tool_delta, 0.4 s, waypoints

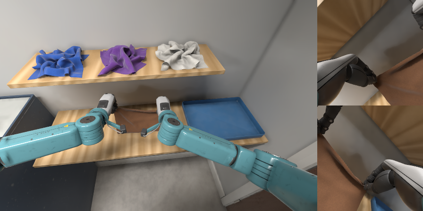R 10 492 426, -3 86 50, -5 -50 86, 0, tips 14 39 125, 21 48 125, 5 48 125. L -193 469 418, -3 86 51, 5 51 -86, 0, tips 17 -41 125, 21 -50 125, 6 -43 123. Base. Camera 612, 0 74 67, 100 0 0

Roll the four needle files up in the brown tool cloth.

R500500500500500500500t505529487i497481491m500492495 L500500500500500500500t501472487i497520490m498505497 B500499500
